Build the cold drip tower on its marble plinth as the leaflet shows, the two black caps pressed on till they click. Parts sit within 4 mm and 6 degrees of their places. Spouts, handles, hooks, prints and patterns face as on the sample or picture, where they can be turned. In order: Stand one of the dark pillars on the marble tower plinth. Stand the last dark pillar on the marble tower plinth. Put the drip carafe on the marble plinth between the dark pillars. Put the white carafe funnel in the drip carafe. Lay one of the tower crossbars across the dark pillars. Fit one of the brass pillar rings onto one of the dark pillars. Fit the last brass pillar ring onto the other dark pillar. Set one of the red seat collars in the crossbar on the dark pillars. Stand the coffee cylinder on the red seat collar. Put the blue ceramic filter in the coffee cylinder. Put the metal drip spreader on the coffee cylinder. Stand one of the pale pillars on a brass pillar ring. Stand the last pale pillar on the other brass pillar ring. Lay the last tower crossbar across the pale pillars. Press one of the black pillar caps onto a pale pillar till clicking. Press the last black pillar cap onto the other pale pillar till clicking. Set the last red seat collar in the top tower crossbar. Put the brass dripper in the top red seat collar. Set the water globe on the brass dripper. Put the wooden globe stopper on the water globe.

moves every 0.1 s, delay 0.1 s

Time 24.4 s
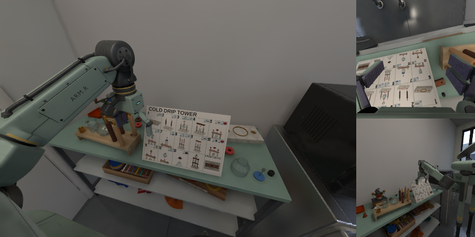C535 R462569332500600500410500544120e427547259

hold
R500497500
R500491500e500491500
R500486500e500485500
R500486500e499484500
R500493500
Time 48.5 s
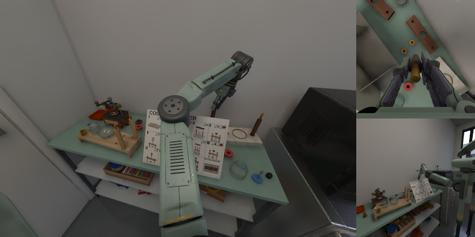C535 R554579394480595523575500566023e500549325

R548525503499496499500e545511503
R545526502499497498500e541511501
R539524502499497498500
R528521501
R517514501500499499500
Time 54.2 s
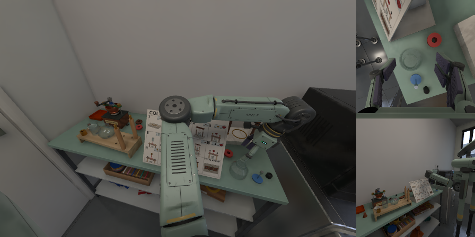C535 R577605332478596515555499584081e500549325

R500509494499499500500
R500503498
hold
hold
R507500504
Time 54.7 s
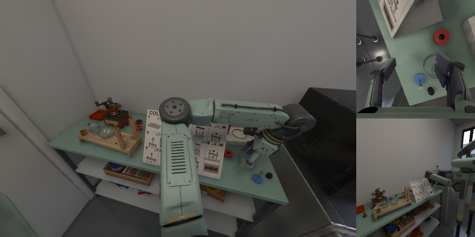C535 R577608330478596514554500584081e500551326

R513500508
R517501511
R518502512
R519502512
R519503512
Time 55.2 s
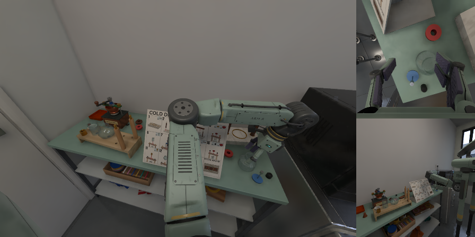C535 R584609334478597514554500584081e506552327

R517505511e516501500
R514508509500500499478
R509512506
R504516502
R501517500
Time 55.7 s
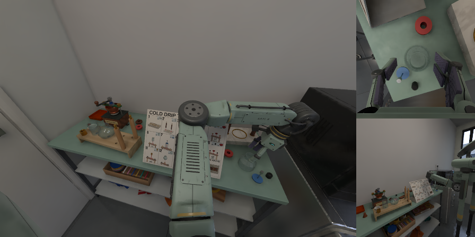C535 R591613339478597513553500585073e514554327

R500514500
R500508500
hold
hold
R500500500500500500472
hold
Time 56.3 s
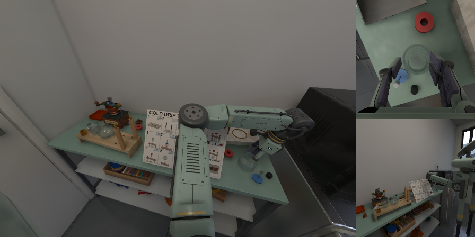C535 R591618339478597514554500584059e514557328

hold
hold
hold
hold
hold
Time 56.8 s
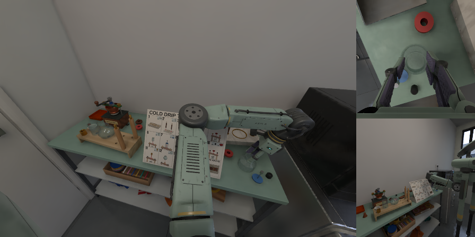C535 R591618339479597514553500584044e514557328

hold
R500499500
R500493500
R500486500
R500484501
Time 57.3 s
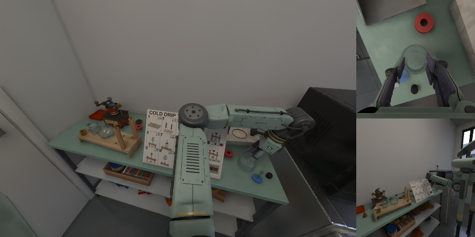C535 R591616339478597514554500584043e514557328

R501485505500501500500e501489497
R503487516500504500500
R507488527500506500500
R509488540500509500500
R511488548501511500500e516500499
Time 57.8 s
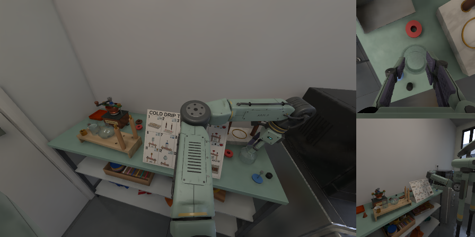C535 R593609347479597514559501581043e515554327

R512488552501511500500e520499498
R513489553501512500500e523501497
R513492553501512500500e526503496
R513496554502513500500e530506495
R512500550502512499500e531508495
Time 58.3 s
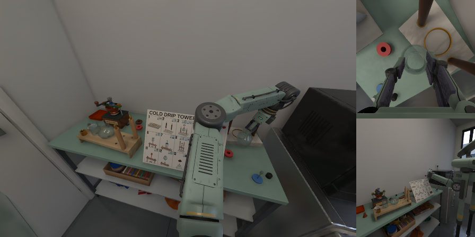C535 R599604374482597518574501567043e527555326

R510503544501510499500e532509493
R507504533501508500500
R505504521502505500500
R503502510502503500500
hold
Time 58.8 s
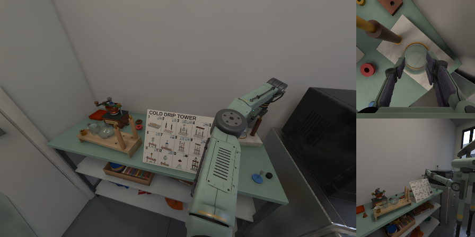C535 R603606392485597521583500556043e542559323

hold
R500499500
hold
R500501500
R500504500
R499506500
R499506500
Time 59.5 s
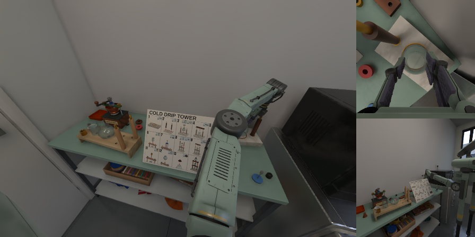C535 R604607392486597522583500555043e542560323

R500506500
R500506500
R500504500
R500501500
hold
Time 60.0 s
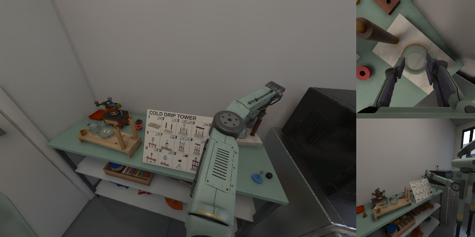C535 R603610392486597522583500555043e541561324

hold
R500501500500500500517
R500500500
hold
hold
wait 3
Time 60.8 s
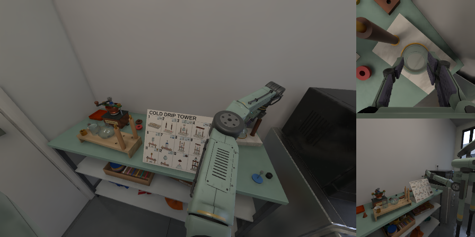C535 R603610392486597522583500555053e541561324

hold
R500495500
R500487500
R498475500
R494465499
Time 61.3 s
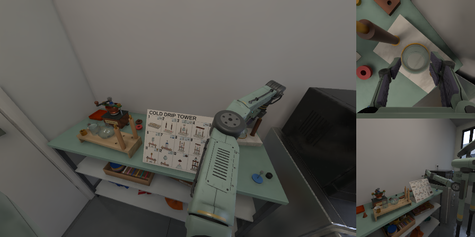C535 R603607392486597522583500555061e542560323

R484459498
R471459496499499500500e473475502
R459462495e457474505
R453467493e449477505
R449472492e446481503
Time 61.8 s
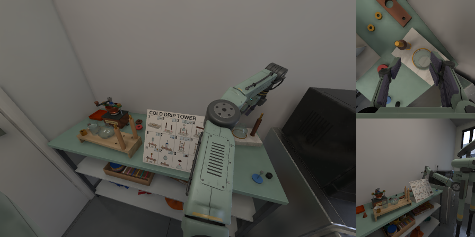C535 R593588391486597521583500556061e532550323

R448477492e446484499
R448480493e450486497
R446481493500499501500e449487493
R444483493e450489491
R445485493e452491488
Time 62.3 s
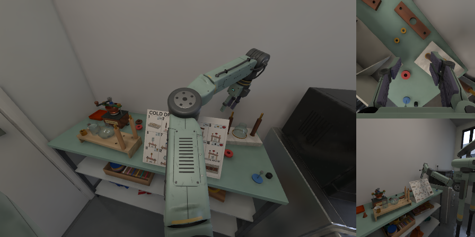C535 R568576387486597522583500556061e504541322

R444487493499501500500e452493486
R444488493500501501500e454495484
R444490494500501501500e457496483
R444492495500501501500e458498481
R444493495500502501500e460500480
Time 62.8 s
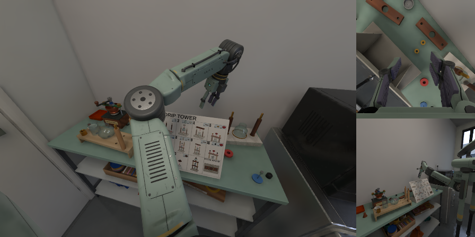C535 R536569383485596523584500555061e479538315

R445494495500502501500e462501478
R443495495500502501500e464502477
R443496495500503500500e465504476
R443497496500503500500e467506476
R444498496500503501500e470506476
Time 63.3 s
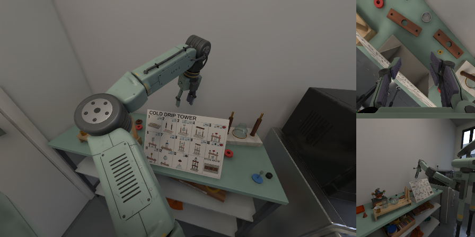C535 R507565381486596525586500551061e458538303

R443499496500503501500e473507477
R443499496500503501500e475508477
R442499496500503500500e476508477
R444500496500503500500e479508479
R444500495500503500500e482508480
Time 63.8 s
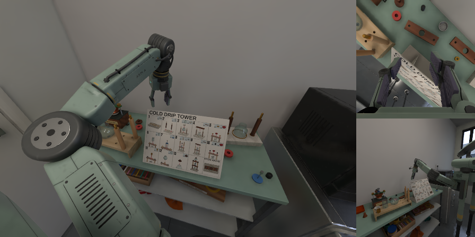C535 R477565379487596526589500546061e444542291

R444501495500503500500e484508481
R444500495499502500500e487506483
R443501494499502501500e489505485
R444501494499502501500e491505487
R444501494499502500500e493505490
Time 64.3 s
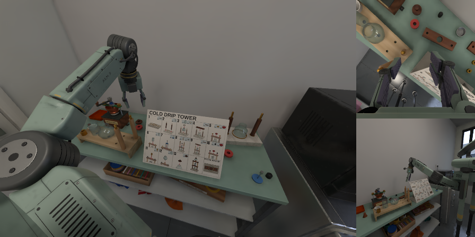C535 R450565376489596526591499542061e436546281

R445501493e494504493
R449501494499501500500e497503497
R457501495499501500500
R470501497499501500500
R483501499
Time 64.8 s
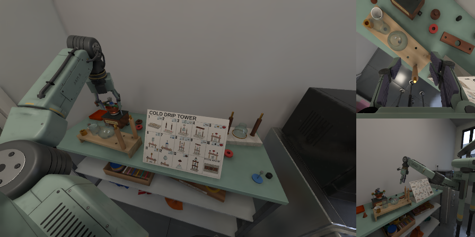C535 R420565373490597524592499539061e433548278

R493500500
hold
hold
B501500501
B507502504
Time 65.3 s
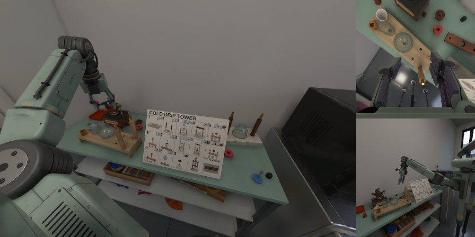C535 R415566372490597524592500538061e434549279

B519507511
R500501501 B533512520
B545516528
B554519533
B559522536
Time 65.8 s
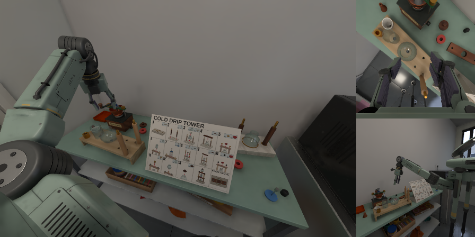C535 R415565372490597524592500539061e434549276

B559522536
B557521536
B550518532
B541515525
B529511518
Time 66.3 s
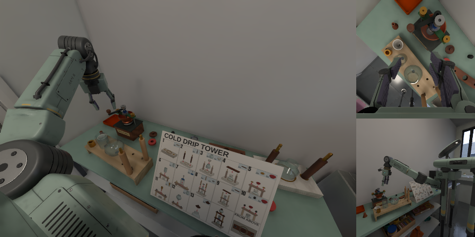C535 R415566372490597524592500538061e434548276

B515505509
hold
hold
hold
hold
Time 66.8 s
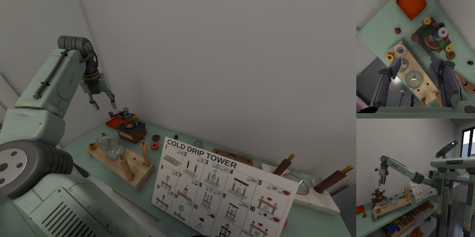C535 R415565372490597524592500539061e433549279

hold
hold
R493503498500500500528
R486507495500499500500
R475513490500498500500
R469517486501498500500
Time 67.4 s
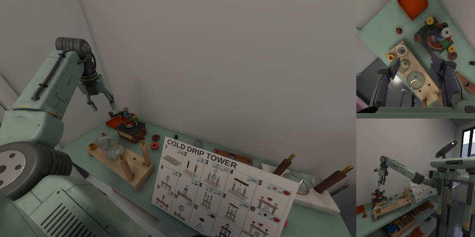C535 R412567371490597524592500539067e433549278

R467521486501498500500
R473525489
R482534496e491517490
R490543502e492520491
R494548506
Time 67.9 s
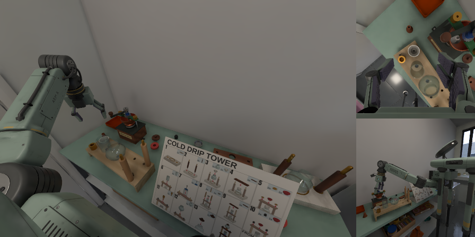C535 R398579366489596524591500541089e428557271

R494551507500501500500
R494547507500502500500
R495542505
R497531504499501500500e499513500
R498520503499501500500
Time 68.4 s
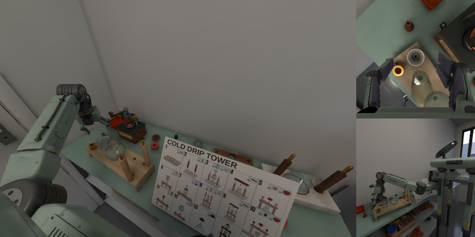C535 R395604369490596524592500540089e425570271

R499509502500501500500
hold
hold
hold
R500500500
hold
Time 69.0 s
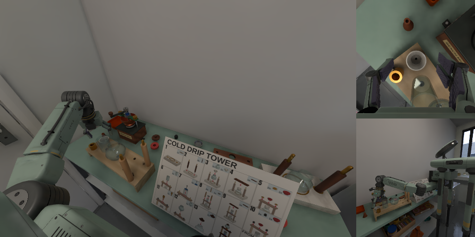C535 R395609370490597524592500539089e425572271

R501503499
R502508498
R502514498500500500478
R502516499
R501516500
R501514500
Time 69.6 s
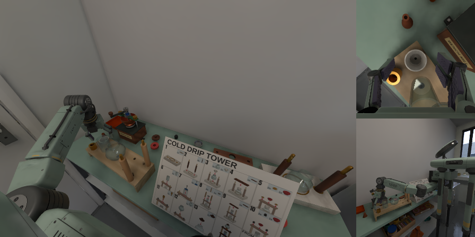C535 R395614369490597524592500539082e424575269

R500509500
hold
hold
R500500500500500500472
hold
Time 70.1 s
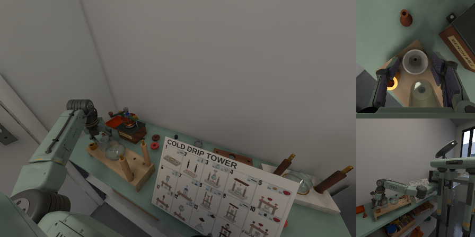C535 R396618369490597524592500539067e424578269

hold
hold
hold
hold
R500499500
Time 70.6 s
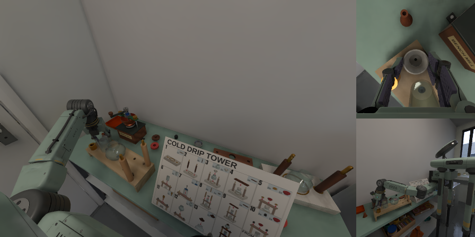C535 R396618369490597524592500539051e424578269

R500492500
R500483500
R501475500e502485502
R501469500e502479504
R503461498499499500500
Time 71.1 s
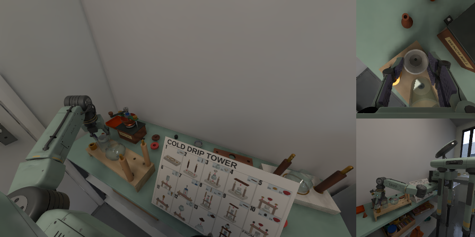C535 R396612369490597524592500539050e424574269

R506454495499497500500
R515454489497494499500
R525456485496492498500
R537466482496490498500e502479492
R545478481495489498500e501483489
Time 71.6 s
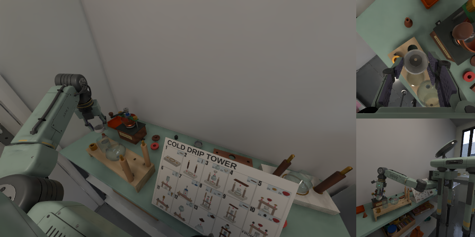C535 R402590365490597520589500545050e426563270

R552487484495490497500e503478489
R555492487496492497500e503480491
R557495489497492497500e503487496
R557496492498493497500e503492501
R556497494498494498500e504493506
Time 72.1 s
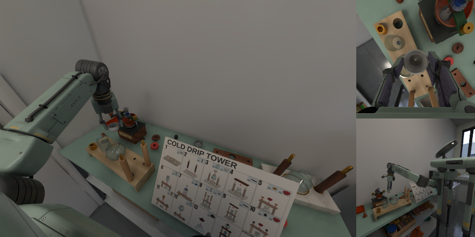C535 R425582358490599513581501558050e427553265

R558497495498494498500e505493508
R558498495499494498500e507492512
R556498496499495498500e508492514
R557497497499495499500e510490517
R558497496499495499500e512488519
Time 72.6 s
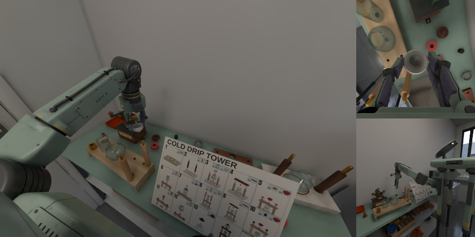C535 R458580355491599509573500568050e430549270

R558496496499495499500e514488520
R557495496499494498500e516488522
R556495496499494498500e517493526
R557494496499494498500e519496529
R557494496499494498500e522497531
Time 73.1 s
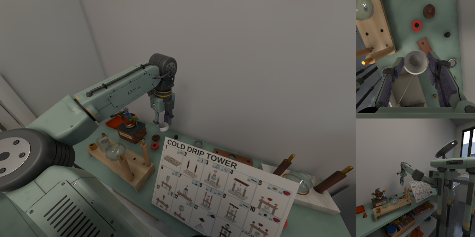C535 R488579352492599507566500575050e438543281

R557492495499494498500e525495531
R555490494499493499500e526494529
R555489493499493498500e529493528
R554489492499492498500e530493526
R555488491499492498500e533490523
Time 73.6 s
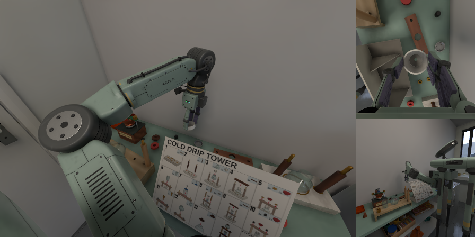C535 R517574350493600504557500582050e451540297

R555487490499492498500e535485519
R553488489499492498500e535483515
R554487487500492498500e537491519
R554489485500493499500e540498521
R553491485500493499500e541495517
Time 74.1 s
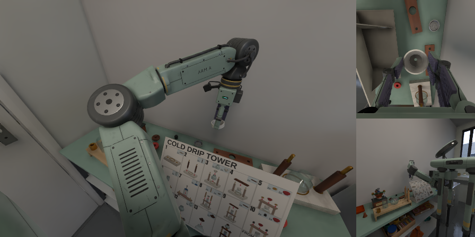C535 R546568344496600502544500590050e470533308

R553493484500494500500e543497516
R553495482501495501500e547500517
R552498481501495501500e547498512
R553500481501496501500e548493505
R552503480501497502500e551500506
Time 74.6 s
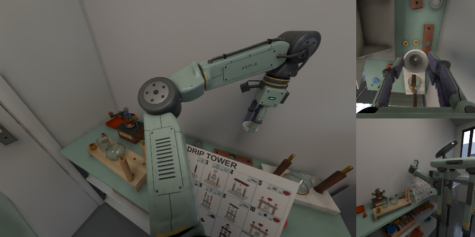C535 R574565335494600502534500594050e494532316

R553506479501498503500e555508507
R552510479501499503500e555507503
R550513480502499504500e553504497
R550515479502500504500e554503493
R547520481502500504500e551507491
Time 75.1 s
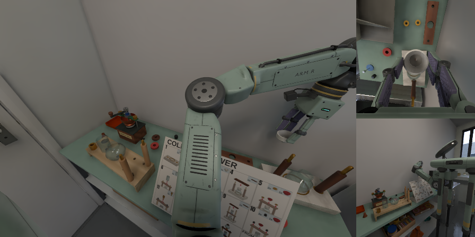C535 R602568324488599503530501595050e523533317

R545525482502500504500e549511490
R542531483502501504500e546515490
R539537484502502504500e543518490
R530541488502502504500e533520492
R521541492501502503500e524516494
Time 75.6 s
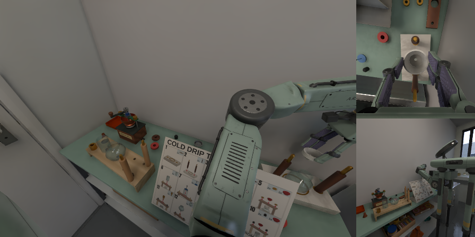C535 R625583314479598506531500595050e549540312

R512533497501501502500e513510497
R506522499e506507500
R502512500500501500500e501504501
hold
hold
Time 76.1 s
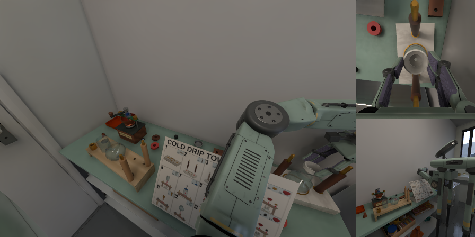C535 R631597312475597508533500594050e556545310

hold
hold
hold
R500502500
R500505500
R500507500
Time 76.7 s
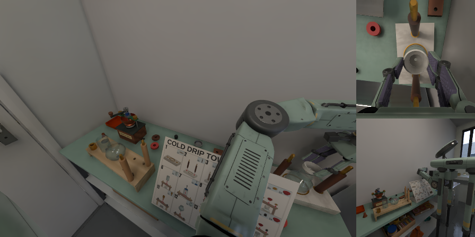C535 R631598312476597508533500594050e556545311

R500508500
R500510500
R500512500
R500512500
R499510499
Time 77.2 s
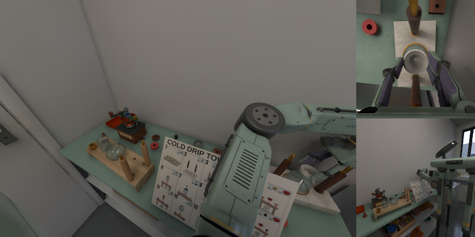C535 R631603312476597508533500594050e556548312

R499506499
R500501500
hold
hold
R500500500500500500518
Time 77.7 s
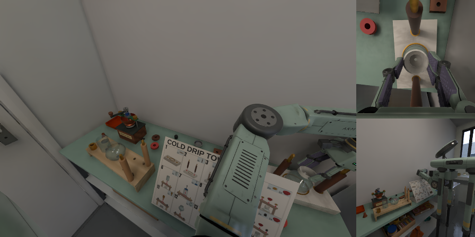C535 R631605312475597508533500594050e556549312

hold
hold
hold
hold
hold
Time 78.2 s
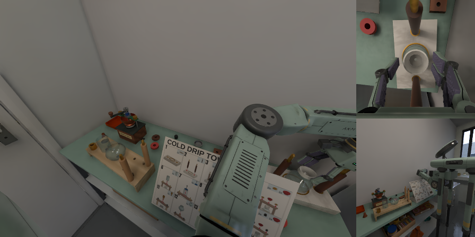C535 R631605312475597508533500594068e556549312

R500499500
R500492500
R500483500
R499473501e500486494
R497467503500500500495e497483493
R489463509500500499500e488482498
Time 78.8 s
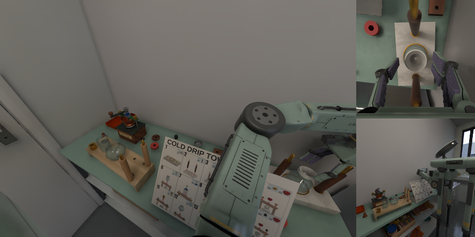C535 R631599312475597508533500594068e556546311

R478463517499501498500e477482505
R468468525499501497500e465483511
R462477529499501497500e459486513
R459486530499501497500e456491514
R457492530498501497500e453495514
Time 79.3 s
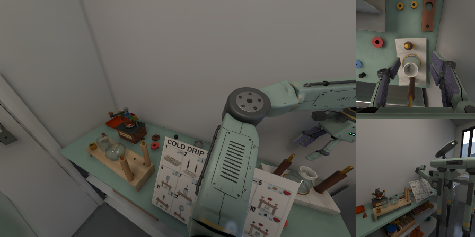C535 R619582322480598508535500594063e542537314

R457498529498501497500e453499513
R455502530499501497500e451501511
R455506529499501497500e451504509
R455508529498501497500e452507507
R457513527498500497500e454511506
